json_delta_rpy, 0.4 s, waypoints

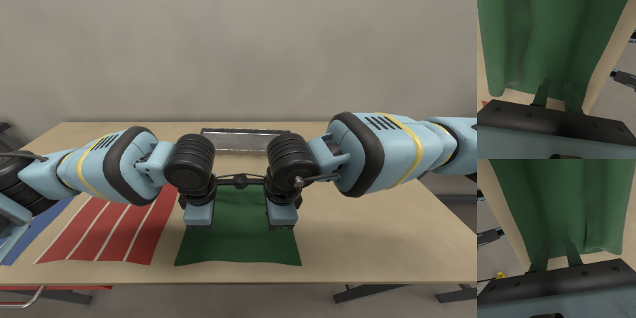R 396 -82 906, 3 1 -100, 100 1 3, 30. L 397 76 904, 3 0 -100, -100 1 -3, 27. Base. Head 0 43. Camera 205 0 1293, 73 0 -68, 0 -100 0

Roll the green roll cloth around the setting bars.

{"right": {"position": {"x": -58.2, "y": 1.3, "z": -25.8}, "rotation": {"roll": -0.4, "pitch": 1.2, "yaw": -0.5}, "grip": 0.25}, "left": {"position": {"x": -58.5, "y": 0.2, "z": -25.3}, "rotation": {"roll": 0.0, "pitch": 1.6, "yaw": -0.5}, "grip": 0.25}, "head": {"pan": 0.0, "tilt": 0.1}}
